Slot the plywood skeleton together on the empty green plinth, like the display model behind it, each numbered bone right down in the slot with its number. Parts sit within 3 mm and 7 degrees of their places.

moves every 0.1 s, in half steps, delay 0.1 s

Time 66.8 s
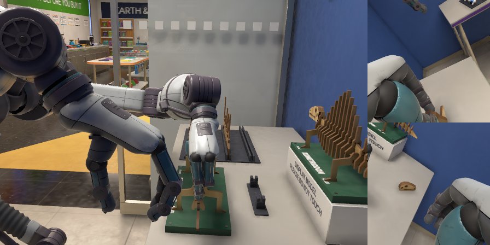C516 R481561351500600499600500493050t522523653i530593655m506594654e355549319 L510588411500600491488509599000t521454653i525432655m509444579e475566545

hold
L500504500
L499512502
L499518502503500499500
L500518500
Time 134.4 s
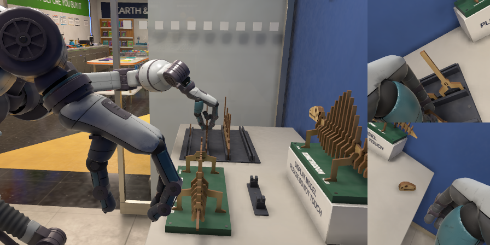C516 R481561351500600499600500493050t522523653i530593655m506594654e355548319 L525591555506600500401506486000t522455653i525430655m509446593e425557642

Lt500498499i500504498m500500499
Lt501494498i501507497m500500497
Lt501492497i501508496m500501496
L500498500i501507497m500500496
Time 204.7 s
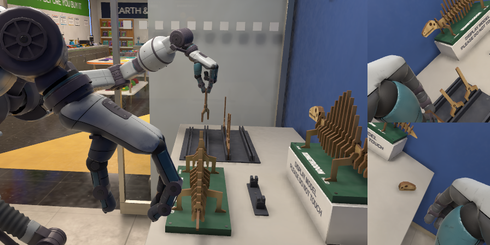C516 R481560351500600499600500493050t522523653i530593655m506594654e355549319 L525555579507600496409508542000t521454653i525433655m509445579e413556650

L490476393497536501500
L490474393498534499500e561496459
L490474393498534499500e560494457
L488474392497534501500e563494451
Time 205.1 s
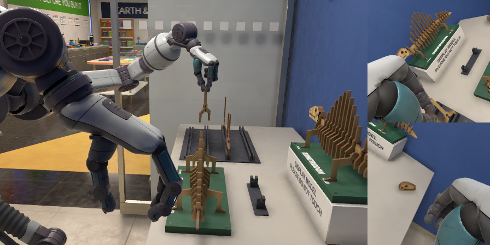C516 R481561351500600499600500493050t522523653i530593655m506594654e355549319 L523550556506600494423509564000t521454653i525433655m509445579e426555642

L488474392497534501500e562494448
L487476394500534500500
L490474393500534500500
L490472393498534499500
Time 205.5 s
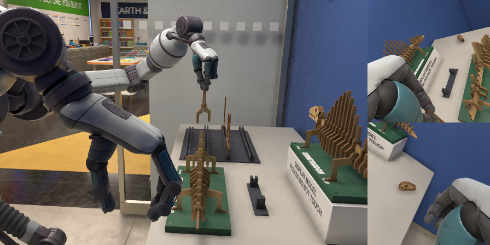C516 R481561351500600499600500493050t522523653i530593655m506594654e355548319 L520544532504600492442509581000t521454653i525433655m509445579e439554630

L488474392498534499500e562490429
L490474393498534499500e559486425
L490474393498534499500e557484420
L489478395497534501500e554486417
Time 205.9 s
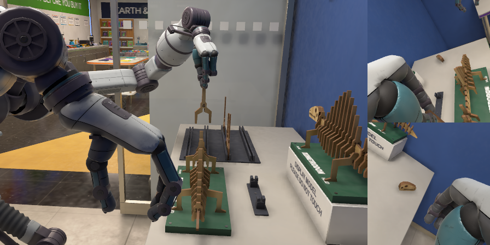C516 R481561351500600499600500493050t522523653i530593655m506594654e355549319 L518538509503600491465510593000t521454653i525433655m509445579e453552615

L488484397500530500500e549488417
L490508413500522500500e534504436
L493534431498516499500t502492498m500499499e520520459
L496570459498510499500e506542487
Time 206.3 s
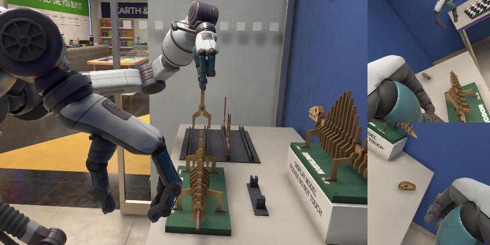C516 R481561351500600499600500493050t522523653i530593655m506594654e355549319 L516538488500600490484510598000t521454653i525433655m509445579e464549598

L498596480e498554505
L501604494e491560516
L501594498e484558521
L498570499e486542518
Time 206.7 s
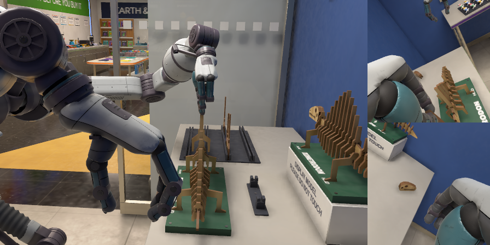C516 R481561351500600499600500493050t522523653i530593655m506594654e355549319 L515558484500600490487510599000t521454653i525433655m509444578e464560597

L498544499e492526509
L500522500e496512505
L500510500
hold
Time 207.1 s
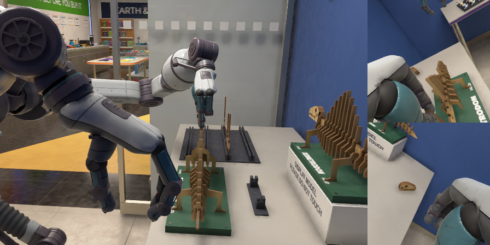C516 R481561351500600499600500493050t522523653i530593655m506594654e355548319 L515566484500599490487510599000t521454653i525433655m509444578e462566599

hold
hold
L504502502502504501500
L504504502
L502506501
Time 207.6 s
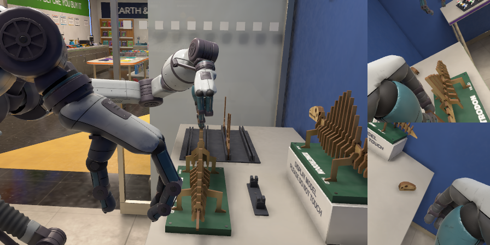C516 R481561351500600499600500493050t522523653i530593655m506594654e355548319 L515566484500600490488510599000t521454653i525433655m509444578e462566599

L500508500
L500512500
L500516500
L500518500
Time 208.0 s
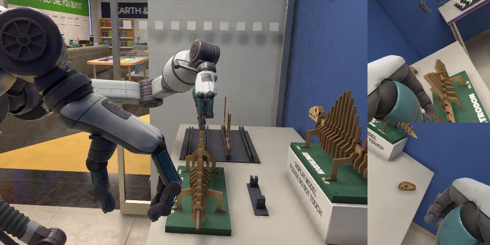C516 R481561351500600499600500493050t522523653i530593655m506594654e355548319 L516568484500600490489510599000t521454653i525433655m509444578e462567599

L500518500
L500516500
L500514500
L500512500
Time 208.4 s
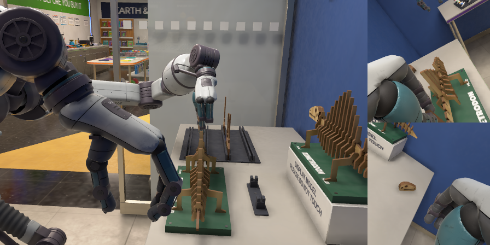C516 R481561351500600499600500493050t522523653i530593655m506594654e355548319 L516572484500600490489510599000t521454653i525433655m509444578e461569600

L500510500500502500500
hold
hold
hold
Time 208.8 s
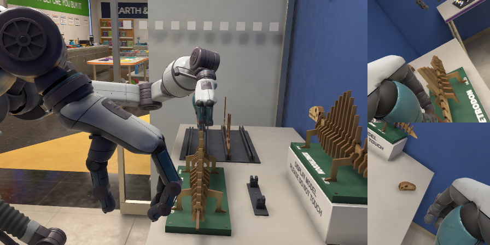C516 R481561351500600499600500493050t522523653i530593655m506594654e355548319 L516574484500600490490510599000t521454653i525433655m509444578e461570600

Lt501496499i500504499
Lt500499500i500501500
Lt500501500i500499500
Lt500501500
Lt500501500i500499500
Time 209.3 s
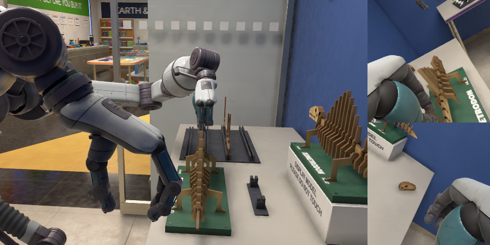C516 R481561351500600499600500493050t522523653i530593655m506594654e355548319 L516574484500600490490510599000t521455653i524432656m509444578e461570600

Lt500501500i500499500
Lt500505500i499495500m500500501
Li499493499m500500502
Li499494500m500502509
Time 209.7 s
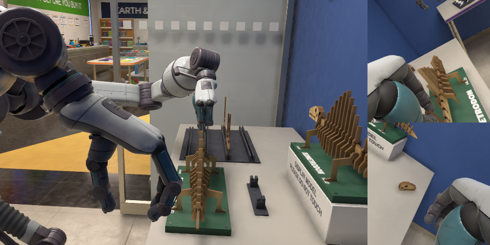C516 R481561351500600499600500493050t522523653i530593655m506594654e355548319 L516574484500600490490509599000t521457653i524430655m509444579e461570600

Lt501500500i500497500m500501506
Lm500501509
Lt500499500m500500506
L500490500m500500506
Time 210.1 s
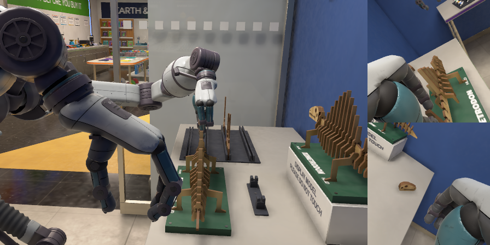C516 R481561351500600499600500493050t522523653i530593655m506594654e355548319 L516574484500600490490509599004t522460653i524424655m509446586e461570600

L500470500
L504456511500496500500m500500502
L510452526501490498500e498468514
L517460542500482500500e490470528
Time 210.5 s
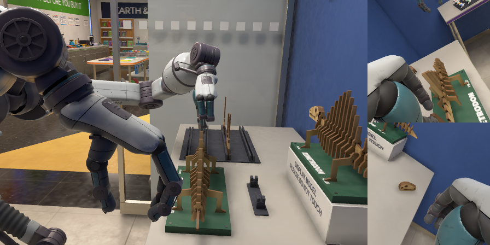C516 R481561351500600499600500493050t522523653i530593655m506594654e355548319 L516570484500600490489510599004t521459653i524424655m509446592e461568599

L520472554500472500500
L522484560500466500500
L524490561500464500500
L524496561502464501500
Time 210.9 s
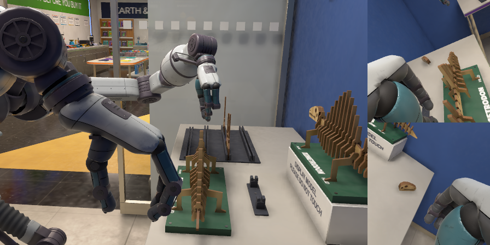C516 R481561351500600499600500493050t522523653i530593655m506594654e355549319 L520562496502600491470509595004t521459653i524424655m509446593e458563607

L524500561502464501500
L524500561500464500500e472488540
L524502561500464500500e469488541
L524502561501464498500e471492537
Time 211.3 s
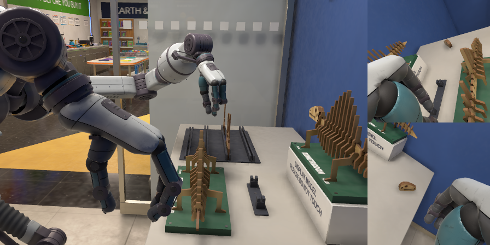C516 R481561351500600500600500493050t522523653i530593655m506594654e355549319 L525562509503600492445508583004t521459653i524424655m509446593e452561616

L525506559503464499500e476492531
L523506558502466501500
L523504558500466500500
L524506561500464500500
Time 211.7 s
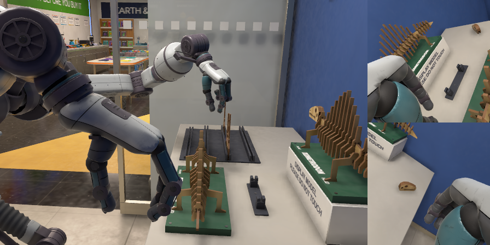C516 R481561351500600499600500493050t522523653i530593655m506594654e355549319 L531563522504600494425508566004t521459653i524424655m509446593e446560623

L524506561503464499500
L523506558503464499500
L525508559502464501500e484492517
L525510559502464501500e484490517
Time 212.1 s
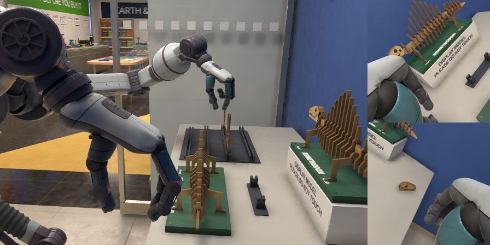C516 R481561351500600499600500493050t522523653i530593655m506594654e355549319 L536564535506600495410507544004t521459653i524424655m509446593e442559628

L525508559503464499500
L523508558503464499500
L523510558503464499500
L525512559503464499500
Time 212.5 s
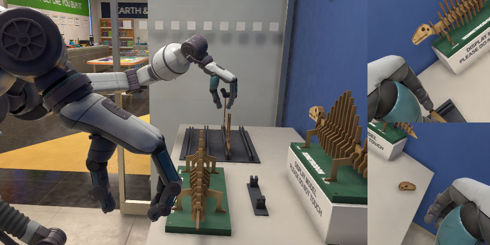C516 R481561351500600499600500493050t522523653i530593655m506594654e355549319 L541566548506600497402506518004t521459653i524424655m509446593e439558631

L524516561502464501500
L525522559502468501500
L525532557503476499500e490506509
L518538545501486498500e486508511
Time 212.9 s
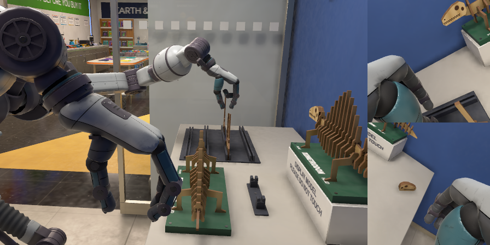C516 R481561351500600499600500493050t522523653i530593655m506594654e355549319 L546569561506600499400506492004t521459653i524424655m509446593e438559632

L507538523e490510509
L502534505e493510506
L501528498
L499522497
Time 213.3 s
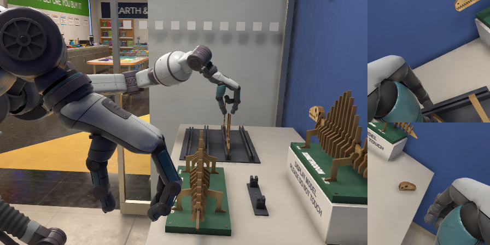C516 R481561351500600499600500493050t522523653i530593655m506594654e355549319 L549577567506600500401506486004t521459653i524424655m509446593e435561634

hold
L499504502
hold
hold
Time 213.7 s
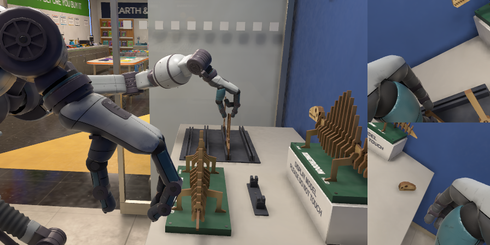C516 R481561351500600499600500493050t522523653i530593655m506594654e355549319 L549580567507600500401506486004t521459653i524424655m509446593e434562634

hold
Lt500496500i500504500
Lt500495500i500506500
L502498501t500495500
Lt500495500i501506500
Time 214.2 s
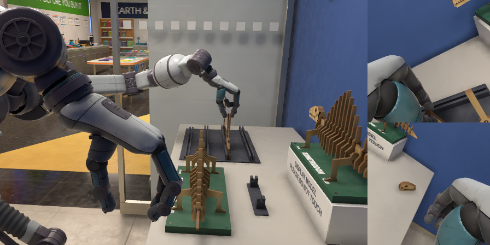C516 R481561351500600499600500493050t522523653i530593655m506594654e355549319 L549580567506600500401506486000t521456653i524428655m509446593e434562634

L500500500t500495500i501506500
Lt500499500i500503500
Lt501496499i501505498m500500499
Lt501493497i501509496m500501496
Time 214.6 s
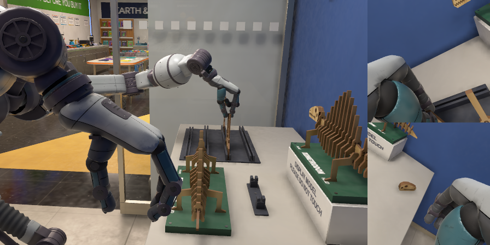C516 R481561351500600499600500493050t522523653i530593655m506594654e355549319 L549580567507600500401506486000t521454654i524432656m509446593e435562634

L500500500t501490496i501506497
L500498500i501504497m500500496
L500492500t502490497i501503498m500500496
L500486500t502490497m500500496
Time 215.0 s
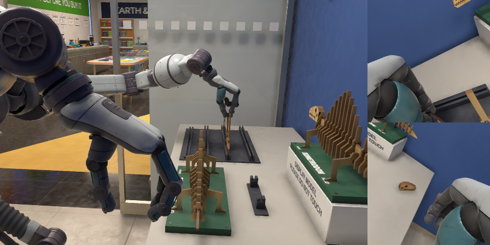C516 R481561351500600499600500493050t522523653i530593655m506594654e355549319 L549580567506600500401506486000t521454653i525433656m509446588e435562634

L500478500
L501472498t501493498i501508497m500500496
L501458498
L500442500502502501500m500500496
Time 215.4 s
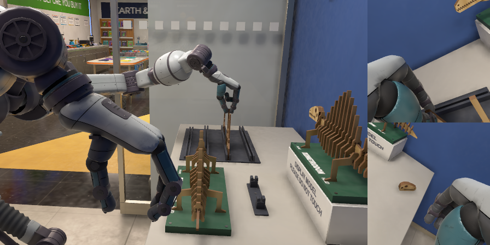C516 R481561351500600499600500493050t522523653i530593655m506594654e355549319 L549575567506600500401506486000t521453653i525431655m509446584e435560634

L499424497500510500500e509468493
L498408495500518500500t502493498m500499497e509458493
L496398489500524500500
L490402478500530500500
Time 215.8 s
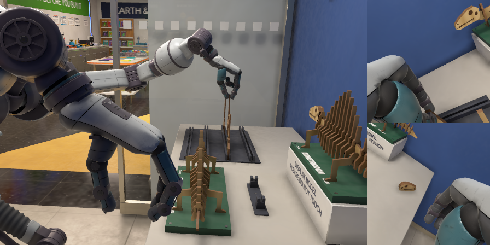C516 R481561351500600499600500493050t522523653i530593655m506594654e355549319 L549557566507600500400507495000t521453653i525431655m509446580e438554632

L487408464498534499500m500499499
L482416451498534499500
L477428438498532499500
L471440426498532499500e526472470
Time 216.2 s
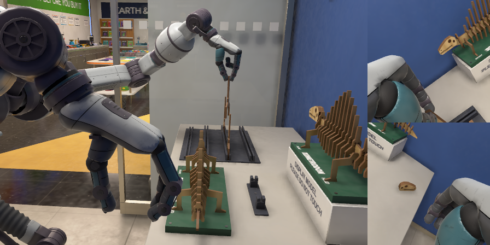C516 R481561351500600499600500493050t522523653i530593655m506594654e355549319 L545538557507600497402507520000t521453653i525431655m509445579e442547628

L468452418499534502500e524476471
L465460410497536501500e528480466
L465474406498534499500
L464482403498534499500
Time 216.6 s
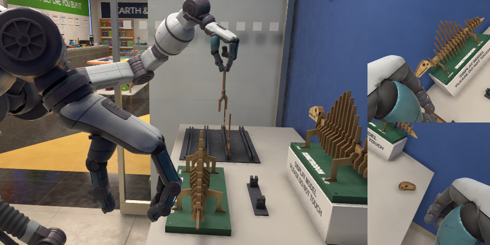C516 R481561351500600499600500493050t522523653i530593655m506594654e355548319 L538528539506600495411508544000t521453653i525431655m509444579e447542621

L464490402497536501500
L464494402497536501500e532500457
L463496401497534501500e529498458
L461496400498534499500e532502453
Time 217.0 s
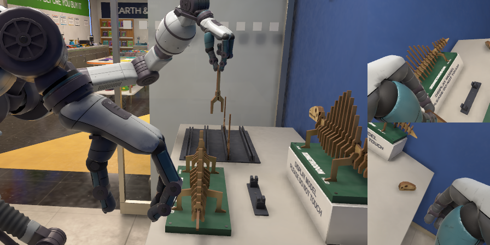C516 R481561351500600499600500493050t522523653i530593655m506594654e355548319 L530525518505600493425509566000t521453653i525431655m509444579e454542613

L463496401498536499500e534504447
L464500402497536501500e534502443
L464500403497534501500e533504440
L464502403498534499500e531504439
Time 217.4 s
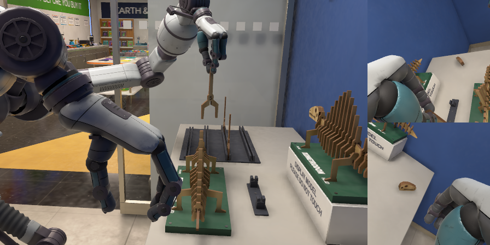C516 R481561351500600499600500493050t522523653i530593655m506594654e355549319 L523525499504600491442509581000t521453653i525431655m509444579e461542602

L467512416500530500500e526508446
L474518434499524502500e517512462
L485534461497522501500
L494556484497524501500
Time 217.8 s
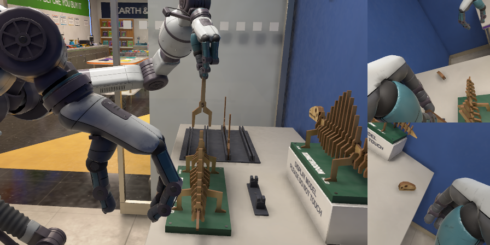C516 R481561351500600499600500493050t522523653i530593655m506594654e355548319 L516527480502600491462510592000t521453653i525431655m509444579e467543590

L501578498497526501500
L504594502498528499500
L502600501500524500500
L500596500500518500500e492558514
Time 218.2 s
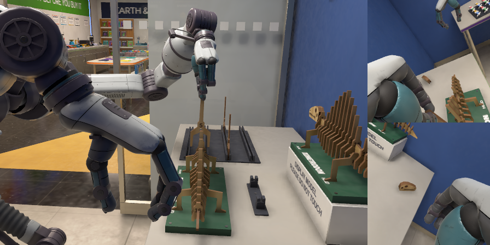C516 R481561351500600499600500493050t522523653i530593655m506594654e354548319 L515542478501599489480511597000t521453653i525431655m509444579e467556590

L499578502499510502500
L499554502499504502500
L500528500
L500514500
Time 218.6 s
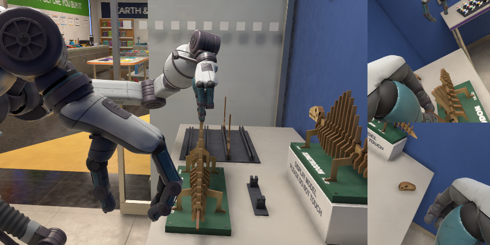C516 R481561351500600499600500493050t522523653i530593655m506594654e355549319 L515560478499599488489511599000t521453653i525431655m509444579e465566592

hold
hold
hold
L500504500506500496500
L500508500512502492500
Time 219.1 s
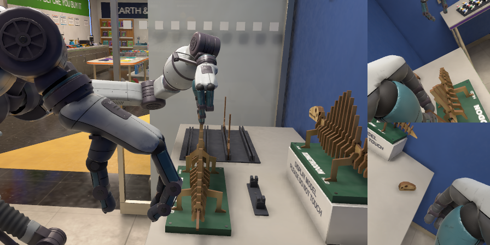C516 R481561351500600499600500493050t522523653i530593655m506594654e355549319 L515561478499599489489511599000t521453653i525431655m509444579e465567592

L499508497
L499508497
L500512500
L501516503
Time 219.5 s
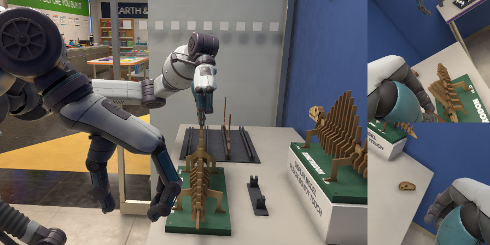C516 R481561351500600499600500493050t522523653i530593655m506594654e355549319 L515563478503600494490506599000t521453653i525431655m509444579e466566592

L500518500
L500518500
L500516500501500498500
L500516500
